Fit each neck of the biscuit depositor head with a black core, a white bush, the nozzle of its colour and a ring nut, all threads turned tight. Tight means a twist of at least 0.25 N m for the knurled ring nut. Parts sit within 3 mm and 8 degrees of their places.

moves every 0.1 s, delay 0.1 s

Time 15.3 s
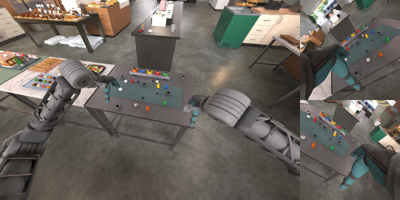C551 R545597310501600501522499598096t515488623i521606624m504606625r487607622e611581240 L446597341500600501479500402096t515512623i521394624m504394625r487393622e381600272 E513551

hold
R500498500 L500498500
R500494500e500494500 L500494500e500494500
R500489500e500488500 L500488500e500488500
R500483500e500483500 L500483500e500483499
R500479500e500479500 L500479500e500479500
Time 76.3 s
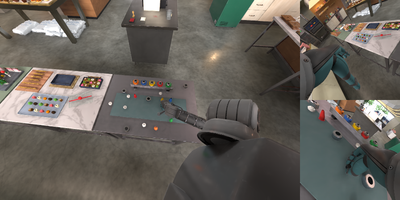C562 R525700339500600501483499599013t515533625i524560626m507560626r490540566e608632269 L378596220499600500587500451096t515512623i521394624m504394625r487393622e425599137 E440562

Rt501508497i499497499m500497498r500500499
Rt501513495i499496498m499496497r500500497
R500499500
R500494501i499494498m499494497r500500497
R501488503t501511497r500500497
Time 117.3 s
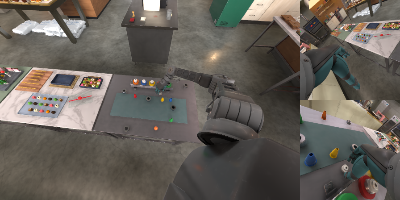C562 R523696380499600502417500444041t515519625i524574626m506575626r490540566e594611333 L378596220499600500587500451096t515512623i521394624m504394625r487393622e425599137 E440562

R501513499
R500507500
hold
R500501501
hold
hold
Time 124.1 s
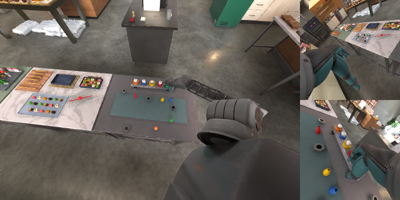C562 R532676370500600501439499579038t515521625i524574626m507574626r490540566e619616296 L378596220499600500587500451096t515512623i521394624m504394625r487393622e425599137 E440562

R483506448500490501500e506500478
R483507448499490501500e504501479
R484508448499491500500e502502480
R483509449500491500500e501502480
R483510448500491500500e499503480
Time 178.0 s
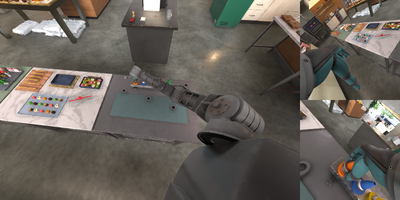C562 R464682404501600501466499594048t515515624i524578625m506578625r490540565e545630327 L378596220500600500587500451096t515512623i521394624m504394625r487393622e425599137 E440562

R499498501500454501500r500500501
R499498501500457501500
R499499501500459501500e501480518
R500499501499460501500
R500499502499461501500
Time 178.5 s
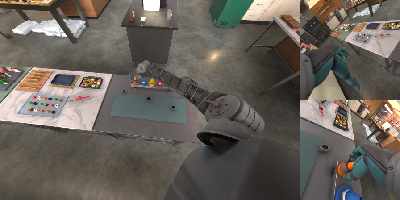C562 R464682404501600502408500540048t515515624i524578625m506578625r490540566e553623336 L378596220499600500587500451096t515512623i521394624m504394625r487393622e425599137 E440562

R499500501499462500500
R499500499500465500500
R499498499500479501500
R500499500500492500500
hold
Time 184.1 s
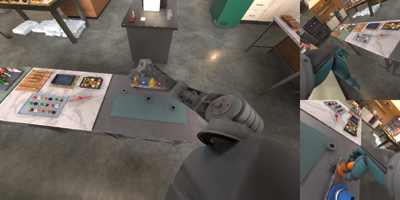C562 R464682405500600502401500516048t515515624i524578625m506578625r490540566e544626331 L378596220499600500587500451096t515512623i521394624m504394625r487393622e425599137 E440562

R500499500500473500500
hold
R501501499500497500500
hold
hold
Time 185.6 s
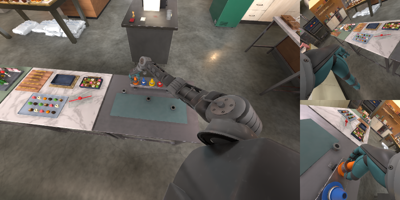C562 R464682405500600501400500509039t514519624i524572625m506572625r490540564e539620335 L378596220500600500587500451096t515512623i521394624m504394625r487393622e425599137 E440562

R499500500500546500500t504528493i499486497m500487496r500500497
R499500500501548500500e502524472
R499500500501549501500r500500497
R499500500501551500500
R499500500500552500500r500501497
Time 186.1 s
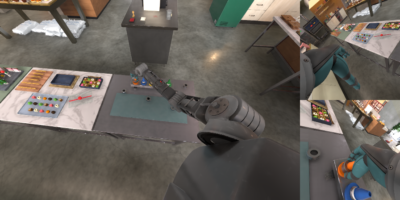C562 R464682405499600501442499582038t514519624i525572625m506572625r490540560e543635320 L378596220499600500587500451096t515512623i521394624m504394625r487393622e425599137 E440562

R499500500500552500500
R499500500501553499500
R499500500501551498500t505528492m499487496r500501499e460477507
R499500500501547499500
R500500500500543499500
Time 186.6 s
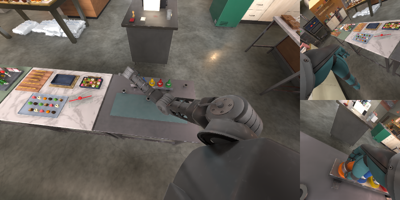C562 R464682405499600501533499594038t514519624i525572625m506572625r490542557e524632314 L378596220499600500587500451096t515512623i521394624m504394625r488393622e425599137 E440562

R499500500500530499500r500501499
R499500500500514499500
hold
hold
Rt505527493i498487497m500488496
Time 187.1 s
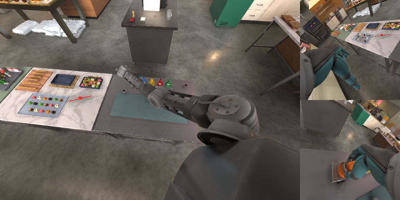C562 R464683405499600502565499576038t514519624i524572625m506572625r490543556e512620319 L378596220499600500587500451096t515512623i521394624m504394625r487393622e425599137 E440562

Rt503513498i499494499m500494499
R499500500500498499500t500499500i500501500m500501500
R499500500500493499500t500498500i500502500m500502500
R499500500499486500500t500496500i500504500m500504500
R500500500499471500500t500496500i500506500m500505500r500499503
R500500500499456500500t500498500m500505500r500499505e542534489
R501501499500449500500i499502500m501502500r500499505
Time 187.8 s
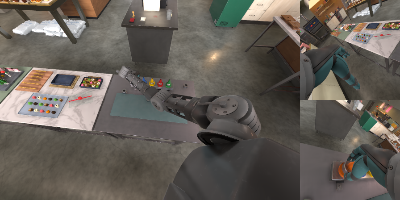C562 R464682405499600501545499589046t514515624i524576626m506576625r490542556e518627316 L378596220499600500587500451096t515512623i521394624m504394625r487393622e426599137 E440562

R501500500500448500500t501501500r500499506
R500500501500448500500r500499505
R500499501500448500500r500499504
R500499501499449501500
R500500501499451501500
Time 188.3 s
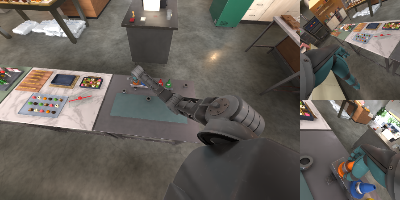C562 R464682405501600502453499588049t515515624i523578626m507578625r490541565e540636318 L378596220500600500587500451096t515512623i521394624m504394625r487393622e425599137 E440562

R500500501499452501500
R500500500499454501500
R500499501499458501500
R500499501499462500500
R500499501500464500500
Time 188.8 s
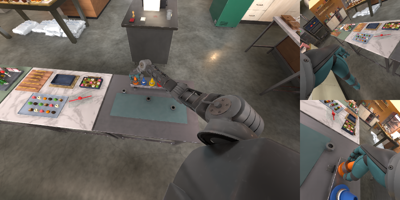C562 R464683405500600502402500521049t515515624i523578626m507578625r490540566e543626331 L378596220499600500587500451096t515512623i521394624m504394625r487393622e425599137 E440562

R500499501500474500500
R500499500500488500500
hold
hold
Rt500501500i500499500m500498500
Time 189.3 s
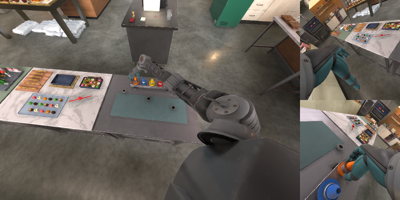C562 R464682405500600502401500484049t515515624i523578626m507578625r490540566e534615338 L378596220499600500587500451096t515512623i521394624m504394625r487393622e425599137 E440562

Rt500505500i500495500m500495500
Rm500495500
R500501500500501500500t500505500i500495500m500495500
R499500500500502500500t500499500i500495500m500499500
R500500500500504500500t500505499i500497499m500497499
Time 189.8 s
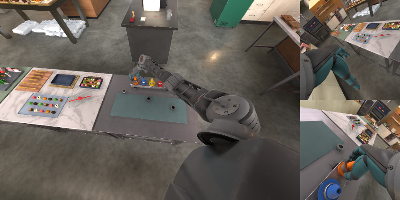C562 R464682405500600502401500485042t515517624i524574626m507574626r490540566e534615337 L378596220499600500587500451096t515512623i521394624m504394625r487393622e425599137 E440562

R500501500500508500500t501517497i499493499m499493498r500500498
R500501500500521500500t502527493i499490497m499488496r500500497
R499500499500535500500t503528493i499488497m499488496e524535476
R500500499500543501500t503529493i498486497m500487496r500500497e516537469
R500500500500546501500t504528493r500500497
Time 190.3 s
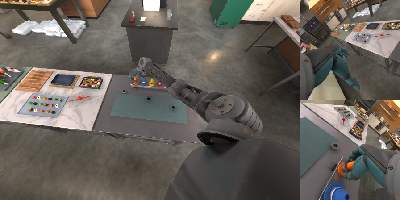C562 R464682405501600502401500516038t514519624i524572625m506572625r490540563e541625332 L378596220500600500587500451096t515512623i521394624m504394625r488393622e425599137 E440562

R500500500500548500500
R499500500501549500500r500500497e488519472
R499501500501550500500
R499500500500552500500r500501497
R499500500500552499500
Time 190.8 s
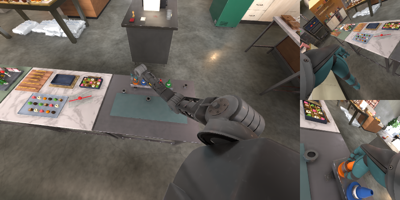C562 R464682405499600501450499586038t514520624i524572625m506572625r490540559e539636317 L378596220499600500587500451096t515512623i521394624m504394625r487393622e425599137 E440562

R499501500501552499500e462487497
R499500500501550499500t505528493r500501499e467478510
R500500500500546499500
R500500500500543499500
R499500500500532499500r499501499
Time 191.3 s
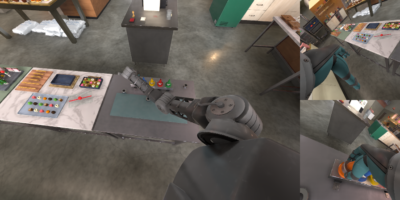C562 R464683405499600501539499592038t514519624i524572625m506572625r490542557e520629316 L378596220499600500587500451096t515512623i521394624m504394625r487393622e425599137 E440562

R499500500500515499500
hold
Rt507528492
hold
Rt503515497i499493498m500493498
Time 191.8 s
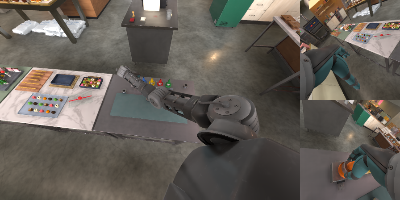C562 R464683405499600501564499577038t514519624i524572625m506572625r489543556e512620319 L378596220499600500587500451096t515512623i521394624m504394625r487393622e425599137 E440562

R499500500t499500500i500499500m500499500
R499500500500496500500t499498500i500502500m500502500
R499500499500491500500t499496500i500504500m500504500
R499500499500479499500t500496500i500506500m500506500r500499502
R500501500499463499500t501497500r501498506
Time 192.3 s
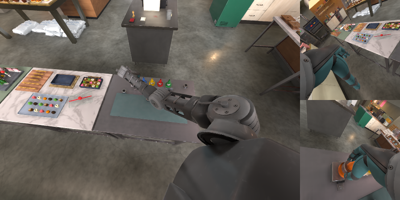C562 R464683405499600502559499581043t514517624i524574626m506575626r489543556e514623318 L378596220499600500587500451096t515512623i521394624m504394625r488393622e425599137 E440562

R501501500499452500500t501499500i500502500r501498508e546532492
R501500500500449501500t501501500m501500500r501498506
R500499500500448500500r500499505
R500499501500448500500
R500500501500449501500
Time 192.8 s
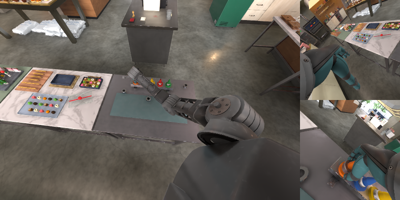C562 R464683404500600501480499598049t515515624i524578626m506579626r490540564e535636316 L378596220500600500587500451096t515512623i521394624m504394625r487393622e425599137 E440562

R501500501499451501500
R500499501499453501500
R500499501499455501500
R500499501499456501500
R500500501499459500500
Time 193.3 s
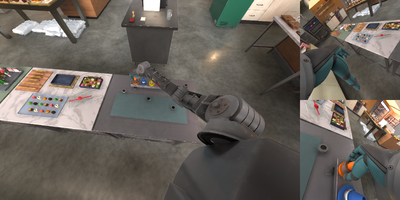C562 R464683404500600502411499545048t515515624i524578625m507579626r490540566e546630328 L378596220499600500587500451096t515512623i521394624m504394625r487393622e425599137 E440562

R500499502499463500500
R500499501500467500500
R500499500500480500500
R500500499500493500500
hold
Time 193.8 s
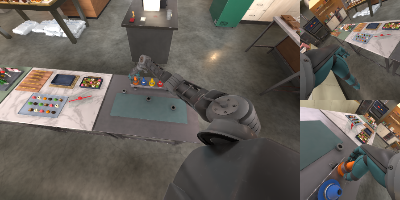C562 R464682405500600502401500486048t515515624i524578625m507579626r490540566e534615337 L378596220499600500587501451096t515512623i521394624m504394625r487393622e425599137 E440562

hold
Rt500505500i500495500m500494500
hold
R500500500500501500500i500495500m500494500
R499500500500502500500t500499500i500494500m500494500
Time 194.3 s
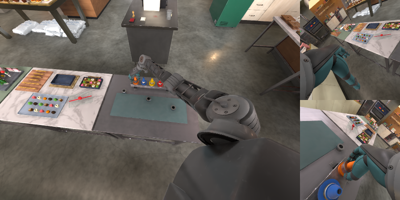C562 R464683405500600502401500485043t515517624i524575626m507574626r490540566e534615338 L378596220499600500587500451096t515512623i521394624m504394625r487393622e425599137 E440562

R499500500500504500500m500499500
R500500500500508500500t501506499i499498499m499497498
R501501500500521500500t502519497i499495498m499494497r500501498
R500501499500534500500t503529493i498490497m499489496r500500497e524534476
R500500499500542501500t503529492i499488497m500488496e516536469
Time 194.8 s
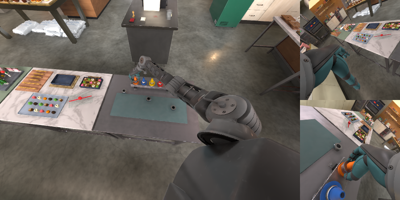C562 R464683405500600502400500501040t514517624i524572625m506572625r490540565e539620335 L378596220499600500587500451096t515512623i521394624m504394625r487393622e425599137 E440562

R499500500500546501500t504528493i498486497m500486496r500500497
R499500500500548500500r500500497
R499500500500550500500i498486497e488519471
R499500499501551500500r500500497
R499500499501552500500
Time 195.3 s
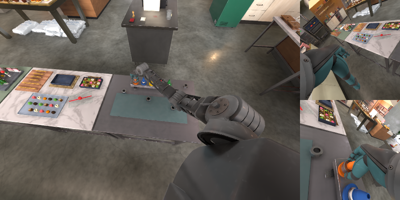C562 R464683405500600501435499576038t514519624i524572625m506572625r490540561e542635320 L378596220499600500587500451096t515512623i521394624m504394625r487393622e425599137 E440562

R499500499500552500500
R499500499500551499500r500501498e462487497
R499500499500550499500e466478511
R499500500501546499500
R499500500501542499500t505527493r500501499
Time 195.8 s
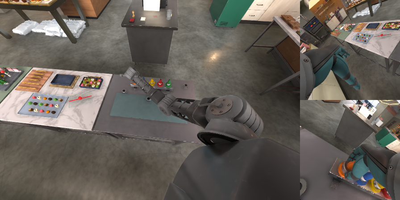C562 R464683405499600501523500597038t513519624i524572625m506572625r490541557e525632315 L378596220499600500587500451096t515512623i521394624m504394625r487393622e425599137 E440562

R499500500500532499500
R499500500500516499500
Rr500501499
hold
hold
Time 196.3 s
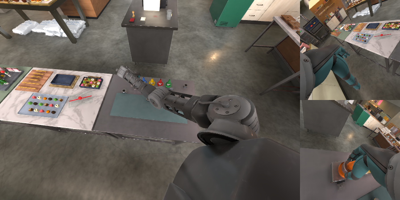C562 R465683405499600502564499577038t514519624i524572625m506571625r490542556e512620319 L378596220499600500587500451096t515512623i521394624m504394625r487393622e425599137 E440562

R499500500499499500500t503514498i499493499m500493498
R499500500499498500500t500501500i500499500m500499500r500499501
R499500500500493499500t500498500i500502500m500502500
R498500499500486499500t500496500i500504500m500504500
R499501499499471500500t500496500i500506500m500506500r500499502
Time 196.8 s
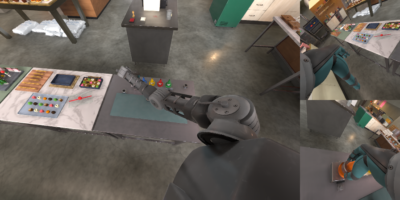C562 R464683405500600502558499581042t514517624i524573625m506573626r490542557e513622319 L378596220499600500587500451096t515512623i521394624m504394625r487393622e425599137 E440562

R500500500499457500500t501498500i500505500m500506500r500499505
R501500500500450500500i500503500r500499505e548528495
R500500500500449500500t501501500i500501500m500501500r500499506
R500500501500448500500i500499500m500499500r500499505
R500500501499448501500
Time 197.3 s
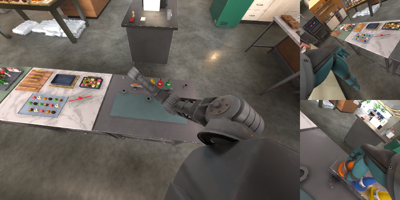C562 R464683405500600502480499598050t514515624i524579626m506580626r490540563e533635316 L378596220500600500587500451096t515512623i521394624m504394625r487393622e425599137 E440562

R500499501499450501500r500500502
R500499501499453501500
R500500500499454500500
R500500501499454501500
R500499501499457501500
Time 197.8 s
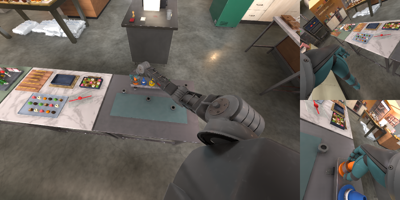C562 R464683404501600502411500545049t515515624i524578626m506579626r490540566e546631326 L378596220499600500587500451096t515512623i521394624m504394625r487393622e425599137 E440562

R500499501499462501500
R500500501500465500500
R500500500500473500500
R500499500500487500500
hold
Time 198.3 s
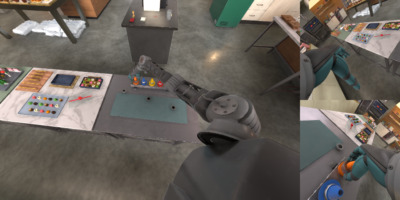C562 R464683405499600502401500486049t515515624i524578626m506579626r490540566e535616337 L378596220499600500587501451096t515512623i521394624m504394625r487393622e426599137 E440562

hold
hold
Rt500505500i500495500m500494500
R500500500
Rt500505500i500495500m500494500
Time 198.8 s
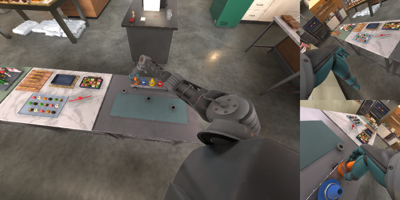C562 R464683405500600502401500485044t515517624i524576626m506576626r490540566e534615337 L378596220499600500587500451096t515512623i521394624m504394625r487393622e425599137 E440562

R499500500500502500500t500499500i500494500m500499500
R499500500500504500500t500501500i500499500m500498500
R500500500500508500500t501512498i499495499m500494498r500500499
R500500500500521500500t502523495i499492498m500490496r500500497
R500501500500535500500m500491497e524535476
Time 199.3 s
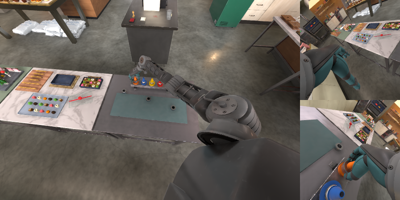C562 R464683405500600502400500496040t514518624i524572626m506572625r490540565e536617336 L378596220499600500587500451096t515512623i521394624m504394625r487393622e425599137 E440562

R500500500500542501500t503522495i499490498m500490497r500500497
R500500500500544501500t504523495i498489498m500488497r500500497
R500500500500546500500t504527493i498487497m500487496e503522474
R499500500500548500500t504528493i498486497m500486496r500500497
R499500499501550500500r500501497
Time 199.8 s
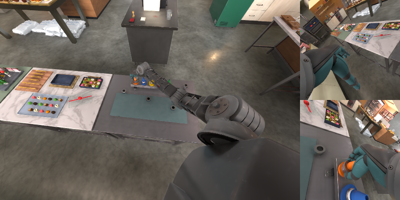C562 R464683405500600501427499568038t514519624i524572626m506572625r490540561e545633324 L378596220499600500587500451096t515512623i521394624m504394625r487393622e425599137 E440562

R500500500501551500500
R499500500500552499500t505528492r500501498
R499500500500553499500
R499500499500552499500m499486495r500501498e458479504
R499500499500547499500
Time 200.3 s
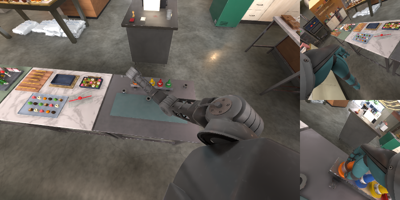C562 R464683405499600501514499599037t514520624i525572626m506572626r490541557e528634314 L378596220499600500587500451096t515512623i521394624m504394625r487393622e425599137 E440562

R499500500500543499500
R499500500500532499500
R499500500500515499500
R500499499500504499500
hold
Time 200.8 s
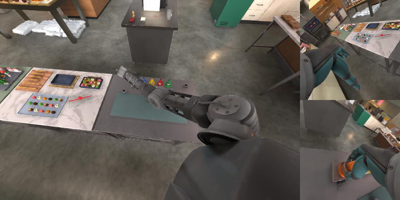C562 R464683405499600502564499577037t514520624i524572626m506572625r490542556e512620319 L378596220499600500587500451096t515512623i521394624m504394625r487393622e425599137 E440562

R499500500
hold
hold
Rt502514497i499492498m500493498
R499500500500498500500t500499500i500499500m500499500
R499499499500493500500t500498500i500502500m500502500
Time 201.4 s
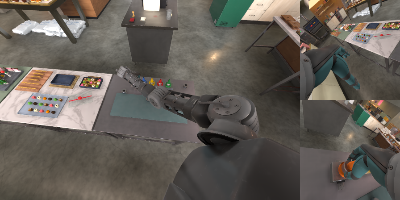C562 R464683405500600501564499577038t515519624i524572626m505572625r490542556e512620319 L378596220499600500587500451096t515512623i521394624m504394625r487393622e425599137 E440562

R499500499500486500500t500496500i500504500m500504500
R499500500499472500500t500495500i500507500m500506500r500499502e530527491
R500500500499457500500t500497500i499505499m501505499r500499505
R502501500500450500500t500499500i499502499m501503499r500498507
R501501500500449501500t500501500i499500500m501500500
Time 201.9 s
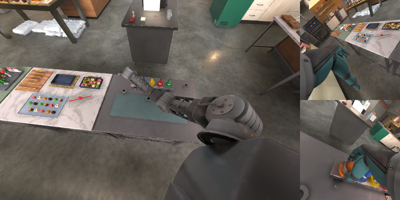C562 R464683405500600501518499598050t515514624i524579625m506579625r490541559e524631316 L378596220500600500587500451096t515512623i521394624m504394625r487393622e425599137 E440562

R500500501500449501500i500499500r500500505
R500499502500449500500r500500503
R501499501500450500500
R501499501499452501500r500500501
R501500501499454501500
